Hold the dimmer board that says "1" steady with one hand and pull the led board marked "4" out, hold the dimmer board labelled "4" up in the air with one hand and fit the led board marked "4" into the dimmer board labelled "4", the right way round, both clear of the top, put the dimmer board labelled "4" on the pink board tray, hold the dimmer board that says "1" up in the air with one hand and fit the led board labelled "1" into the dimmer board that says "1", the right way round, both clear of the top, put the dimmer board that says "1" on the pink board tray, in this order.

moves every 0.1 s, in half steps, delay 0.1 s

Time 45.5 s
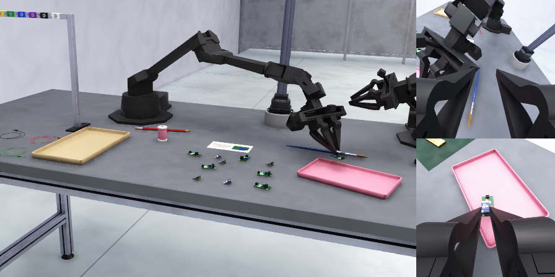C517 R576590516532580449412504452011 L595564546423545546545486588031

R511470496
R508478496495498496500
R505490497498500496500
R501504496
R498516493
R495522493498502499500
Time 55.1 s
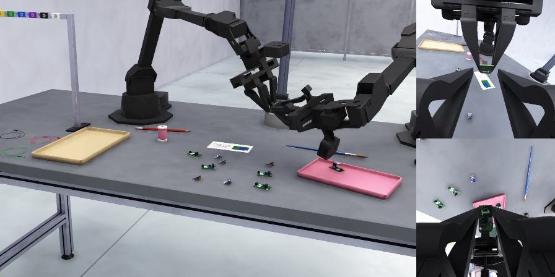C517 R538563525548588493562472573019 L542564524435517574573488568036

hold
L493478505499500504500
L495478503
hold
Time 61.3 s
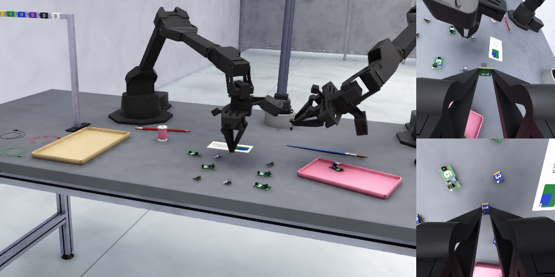C517 R519588525516598515526481595011 L556575525436566539531475592019

R631364478488528385500
R622366473489534396500
R596382477492532418500
R569398484494524441500
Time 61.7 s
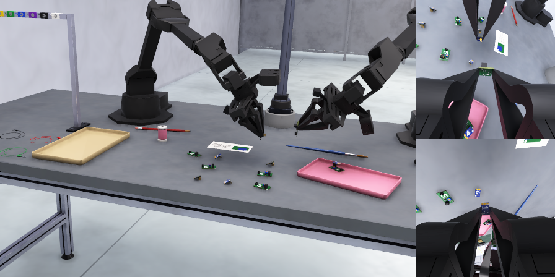C517 R539575523567573507524469592011 L557576523439569538529476592019

R540418492493516464500
hold
hold
hold
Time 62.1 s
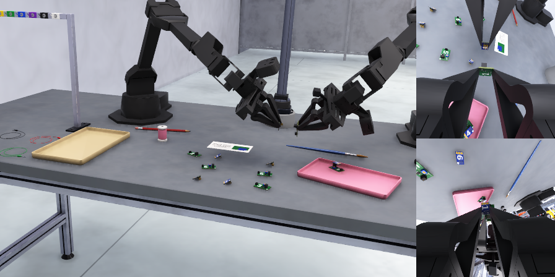C517 R544569521580560501527464589011 L557576523439569538529476592019

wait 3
R514468501495500493500
R521482499498500496500
R528486497499500494500
R535488495
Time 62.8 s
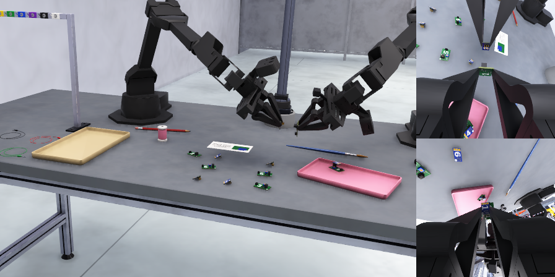C517 R545569521580560501527463589011 L557576523439569538529476592019

R533484494497500495500
R529478493
hold
R515476494
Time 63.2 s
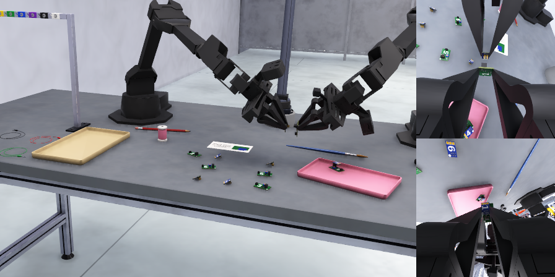C517 R549571521580559501526462589011 L557576523439569538529476592019

R512476494495500496500
R509474495
hold
hold
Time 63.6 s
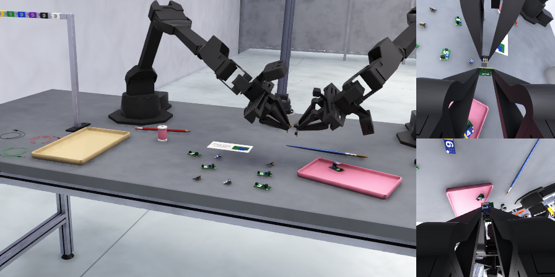C517 R549571521580559501527462589011 L557576523439569538529476592019

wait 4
R505472494
R503470493
R502470491
R502470488
hold
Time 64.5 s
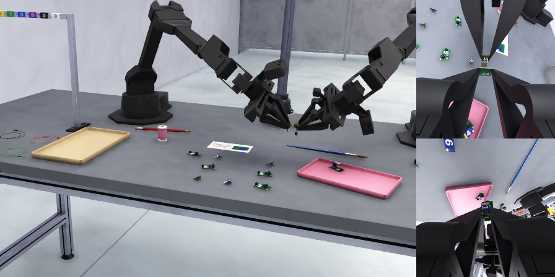C517 R550570521580559502526462589011 L557576523439569538529476592019

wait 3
R500476490495502496500
hold
hold
R503476493
R507476495
R509476495495500496500
R512476494
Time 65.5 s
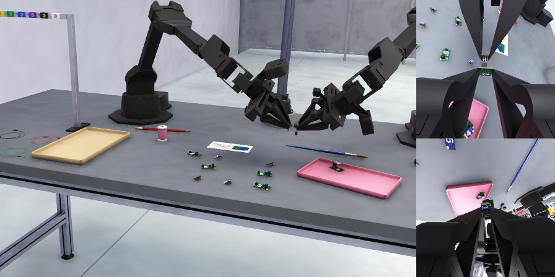C517 R550570520580559501526463589011 L557576523439569538529476592019

R515476494
R514474496494500498500
hold
hold
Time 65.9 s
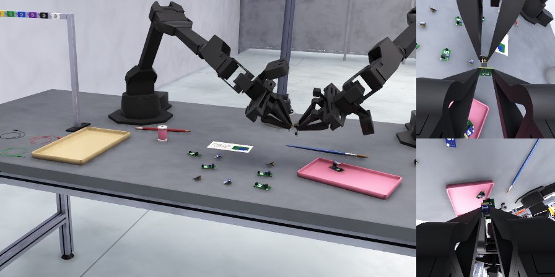C517 R550570520580560501526463589011 L557576523439570538529476593019

hold
R511474499
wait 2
R522468508495496493500 L485476506499502507500
R533460519494494492500 L479470519498504509500
R547456528493492489500 L471466533500506510500
R561454536493490489500 L463462545500508510500
R574452545494488488500 L460460555500510513500
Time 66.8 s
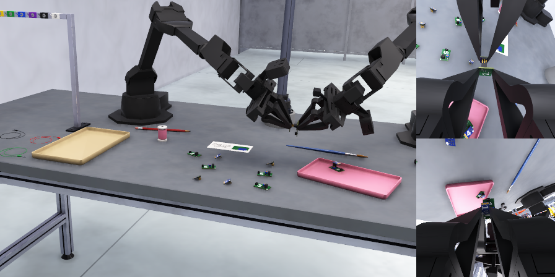C517 R550570520581559501526463589011 L557576523438569538529475592019

R585448554494486488500 L454460566
R593446557494486485500 L450458570500512513500
R599442562 L448456576500514513500
R599442565494484485500 L450456578
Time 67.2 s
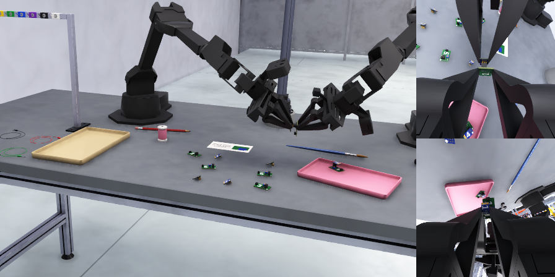C517 R551570520581559501526463589011 L557576523438569538529475593019

R593444563 L452458575
R573450547493488489500 L464464553500512510500
R547460528494492492500 L478470531497508507500
R524466509494496495500 L492474509496504505500
R503472493494500498500 L505478494495500503500
R494474485494502498500 L509480486
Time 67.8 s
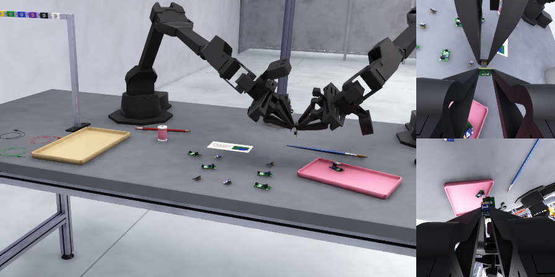C517 R552570519581559501526464590011 L557576523438569538529475592019

R491472482 L508480484
R497470487 L506478487
R505468494495500496500 L501478493
R508466496
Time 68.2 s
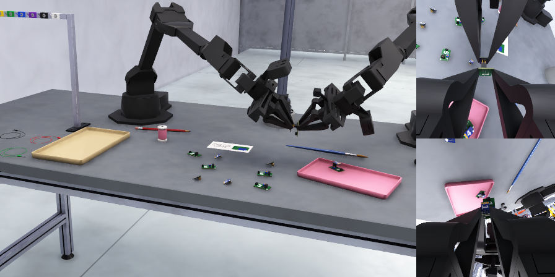C517 R551570519580560501526464590011 L558576522438569538529476593019

L496476499496500505500
L496476499
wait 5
R501466498
R496464499
R495470496496496499500
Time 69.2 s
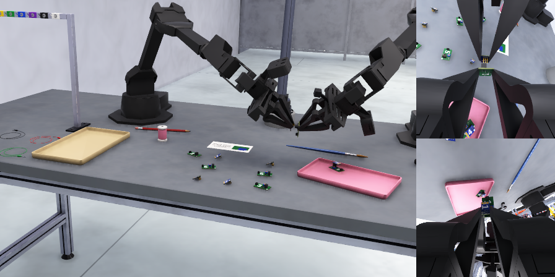C517 R551569519580559501525464590011 L558576522438569537529476593019

R495478493497494500500
R495480491496490502500
R494484488497490503500
R493484489496490505500
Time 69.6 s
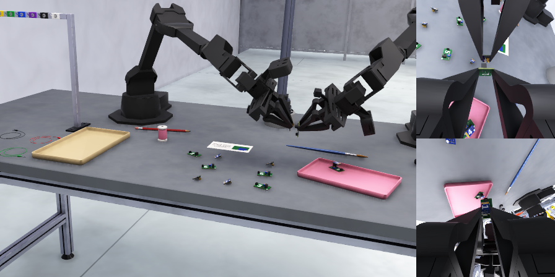C517 R551570520579561506522464591011 L558576522438569537529476593019

R494480488495492503500
R496478489
hold
hold
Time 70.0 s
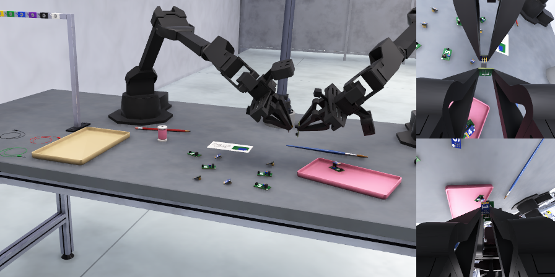C517 R550570520577564509519465592011 L558576522438569537529476593019

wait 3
R503476493
R508476494497500497500
R509476495
R511474496
R513472497
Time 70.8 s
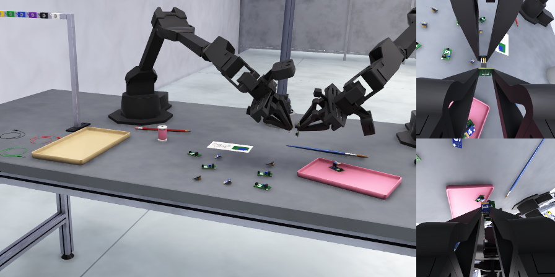C517 R550571519576564509519464591011 L558576522438569537529476593019

R513472497
hold
R511476499
hold
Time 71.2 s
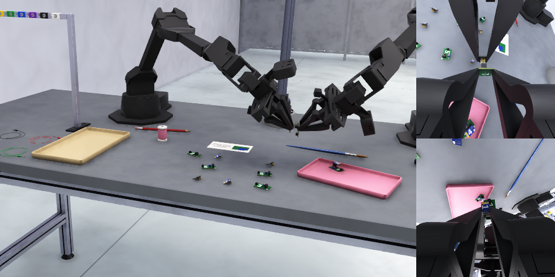C517 R551570519576564509519464591011 L558576522438569537529476593019

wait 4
R507470501
R506464505494500495500
R506460505494500492500
R509454505
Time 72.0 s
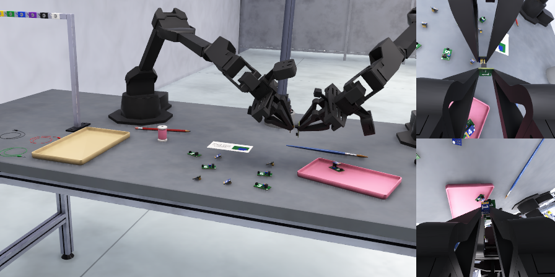C517 R551571519576564509519464591011 L558576522438569537529476593019

R510446503491498492500
hold
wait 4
R497450500492500494500
R488454498
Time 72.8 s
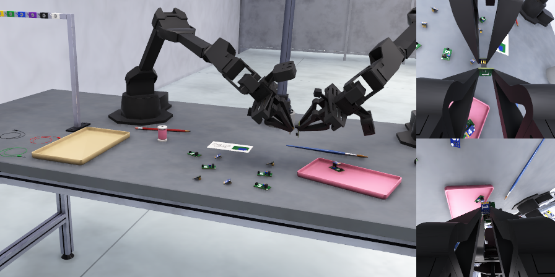C517 R551571519577564510519463591011 L558576522438569537529476593019

R480456499492502494500
R474454497
R471450494492504494500
R475448495
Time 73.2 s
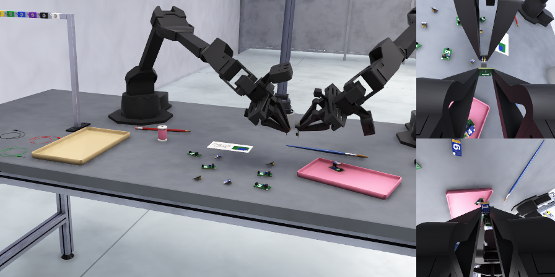C517 R549572520577564510519463591011 L558576522438569537529476593019

R483450496
hold
hold
hold
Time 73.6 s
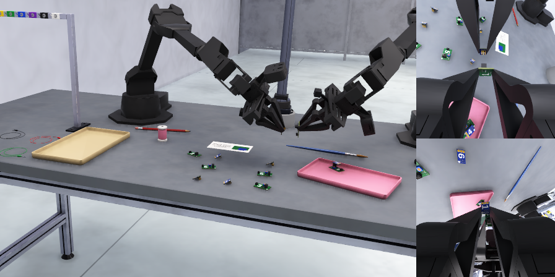C517 R546572521577563510519463591011 L558576522438569537529476593019

R497472500496498505500 L512468504
R492494509500494518500 L528458510497500507500
R480516522506492541500 L552448522
R467540535509490564500 L567438526
R453558545509492590500 L568442527
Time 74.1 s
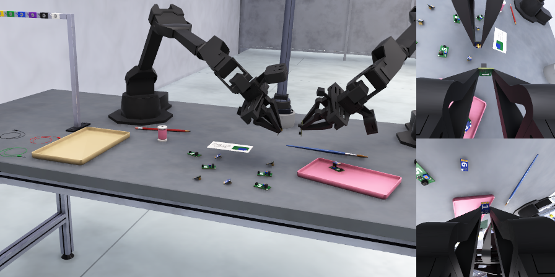C517 R544574522570570512522462590011 L561575524439569538530476592019

R439562546504498609500 L558450524
R432558540498504614500 L537460517
R432550533491510606500
R441544525489510586500
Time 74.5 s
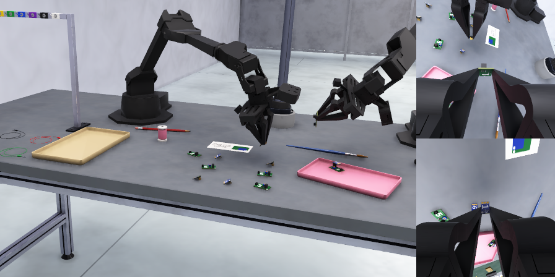C517 R533588530517597519542476588011 L571570529438569537529476593019

R453542516488508562500
R472534506490506538500
R487526497
R494518498
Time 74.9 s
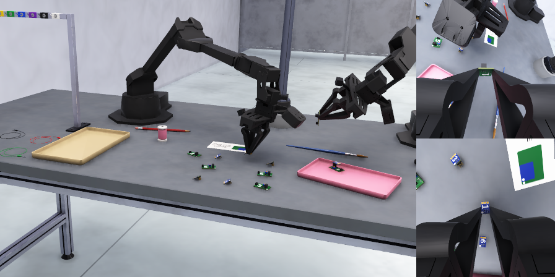C517 R526596533485598514550495586011 L571570529438569538529476593019

R500510497
hold
hold
R501498498498500499511
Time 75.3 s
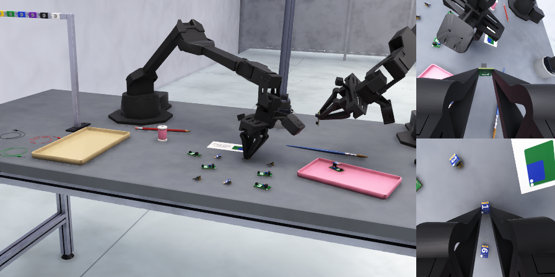C517 R525598533482597514551497586011 L571570529438569538529476593019

hold
hold
hold
R512480502498498496500 L497482503498502509500
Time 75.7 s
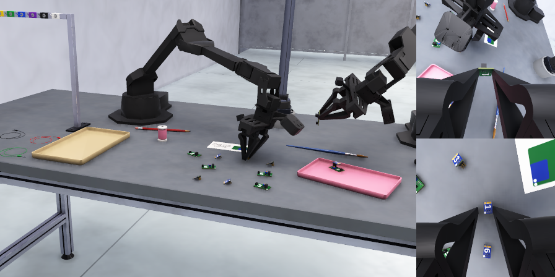C517 R525599532482598513551498586022 L571570529438569538529476593019

R517450495495498493500 L493496515500508516500
R519422492493496489500 L487506535504516529500
R514402489494494485500 L479512558506522543500
R510398490498494480503 L478512565506520549500
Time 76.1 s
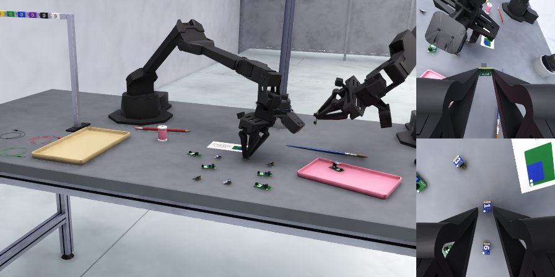C517 R525596532482597514551497586022 L570571532435563541537479590019

R503406493500494477500 L480504556505514545500
R496422492501496480500 L483498540503508534500
hold
hold
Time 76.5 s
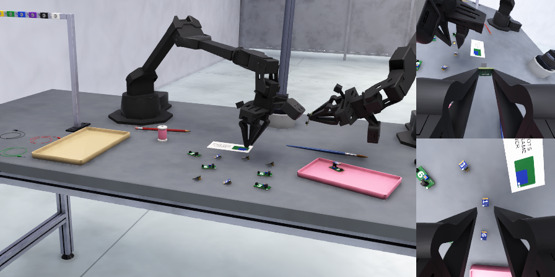C517 R525589532490598517547490588025 L568573540426547548548488587019

R501458496 L495492506
hold
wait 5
R501480496495498496500
R500500497497498497500
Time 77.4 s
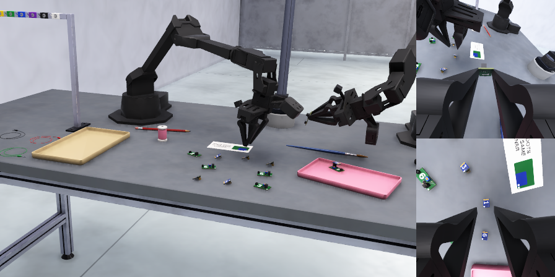C517 R525589533490598518547489588025 L568573540425546548548488587019

R501514498
R501522498
R502524501
R502524501
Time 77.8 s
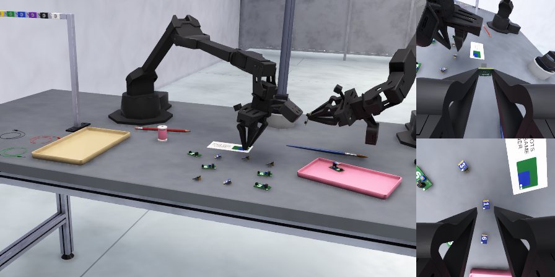C517 R525592533490598518547489588025 L568573540425546548548488587019

R503518500
R504510498
hold
hold
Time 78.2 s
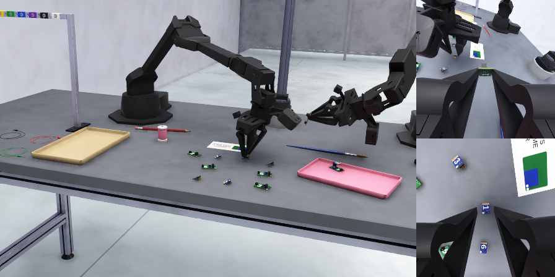C517 R525597533490598518547489588025 L568573540425546548548488587019

hold
R504490498497498500475
hold
hold
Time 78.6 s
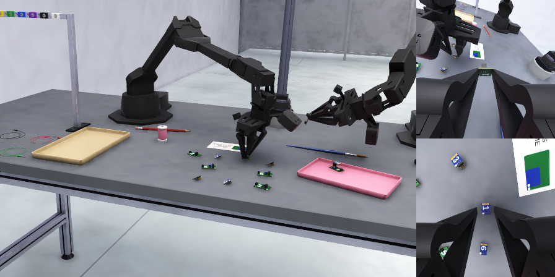C517 R525597533490598518547489588018 L568573540425546548548488587019

hold
hold
hold
R506464492494498495500 L486492499
R507442488491498492500 L474492491499500504500
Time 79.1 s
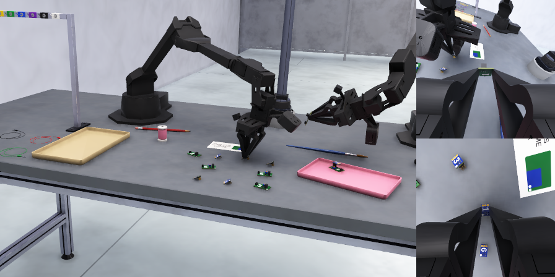C517 R524597533489598518547489588011 L568574540425546548548488587019

R512424489490498487500 L463492485
R522406489489498478500 L454492483
R538390495488496464500 L454492483
R554382500488494449500 L457492486
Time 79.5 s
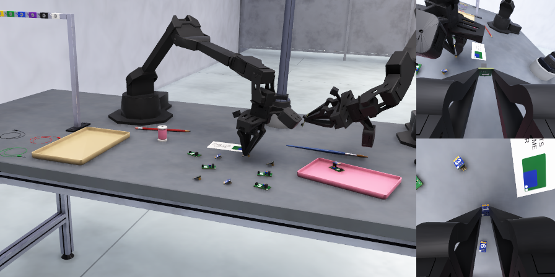C517 R526593533493598517545488588011 L564575539425545548548487587019

R575374509486492432500 L466490491498500506500
R591366512482494418500
R596362511480498417500
R593366506478500423500
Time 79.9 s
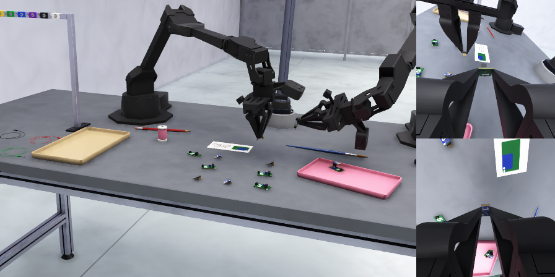C517 R537580536525596513535478591011 L560576538425545548548487587019

R574384504482502439500
R554406503485502455500
R533428504488502470500
hold
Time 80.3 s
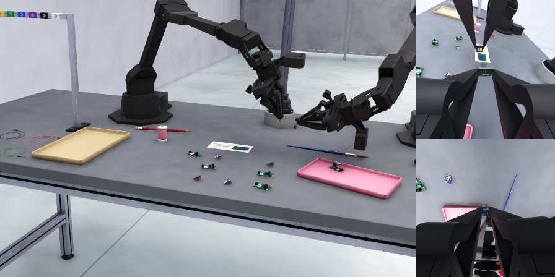C517 R548569537552585508529474592011 L560576537425545548548487587019

R510452503
hold
hold
hold
hold
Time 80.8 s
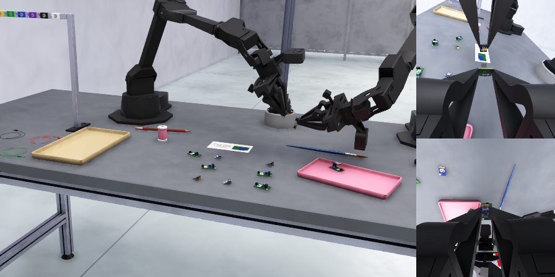C517 R549568537555583507529474592011 L560576537425545548548487587019

hold
R508476499495504496500
R513492497498508499500
R518494494498512499500
R523492493500512497500
R526488493498510496500
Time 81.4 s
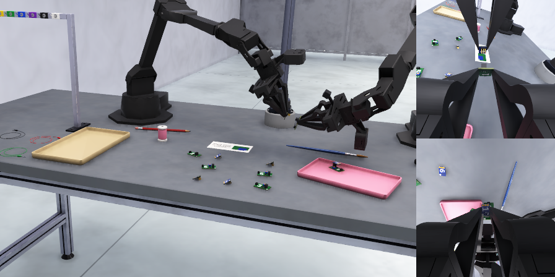C517 R550569536554584505534473590011 L560576537425545548548487587019

R525480492
R519478492494504495500
hold
hold
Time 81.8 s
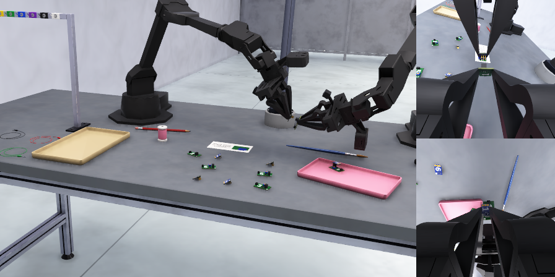C517 R552570536555584503536473589011 L560576537425545548548487587019

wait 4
R510478498497500497500
R513478497
R514480499
R516480500497500497500
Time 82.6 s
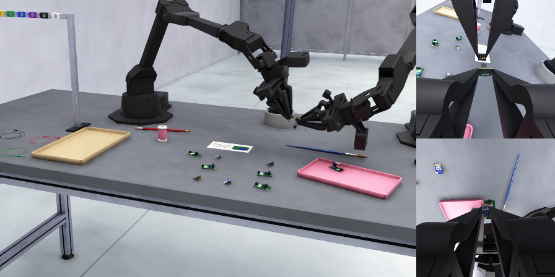C517 R552570535554584503537473589011 L560576537425545548548487587019

R514480501
R516480500
hold
hold
